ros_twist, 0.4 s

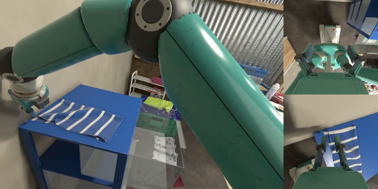R 652 -445 947, 39 -39 -83, -28 -91 30, 24. L 439 -7 1212, 0 0 -100, 0 -100 0, 96. Camera 298 -130 1257, 3 -88 -47, -97 -13 19

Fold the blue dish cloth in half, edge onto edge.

right_twist: {linear: {x: -0.096, y: 0.000, z: 0.026}, angular: {x: 0.29, y: 0.01, z: -0.64}}
right_gripper: {position: 0.054}
left_twist: {linear: {x: 0.000, y: 0.000, z: 0.000}, angular: {x: 0.00, y: 0.00, z: 0.00}}
left_gripper: {position: 0.096}
